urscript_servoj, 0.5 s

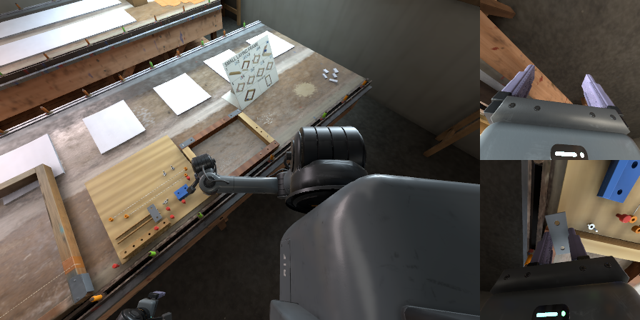R joints -9 14 -3 106 65 -105 49, 343 -361 860, 0 1 -100, 95 -32 0, 33. L joints 9 -2 -15 77 -7 -86 22, 463 128 783, 0 0 -100, 0 100 0, 94. Torso joints 537. Base. Head -83 60. Camera 168 -66 1653, 6 -49 -87, -99 -12 0
servoj([-0.1540, 0.2364, -0.0554, 1.8541, 1.1415, -1.8267, 0.8614]) # right
rq_move(165) # right
servoj([0.1485, -0.0306, -0.2555, 1.3463, -0.1237, -1.4976, 0.3804]) # left
rq_move(0) # left
set_torso([0.537])
set_base([0.000, 0.000, 0.0000])
set_head([-1.4509, 1.0515])

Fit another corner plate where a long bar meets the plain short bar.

servoj([-0.2736, 0.2232, 0.0607, 1.9392, 1.1590, -1.8271, 1.1734]) # right
rq_move(201) # right
servoj([0.1489, -0.0300, -0.2569, 1.3467, -0.1231, -1.4977, 0.3812]) # left
set_base([0.000, 0.000, 0.0001])
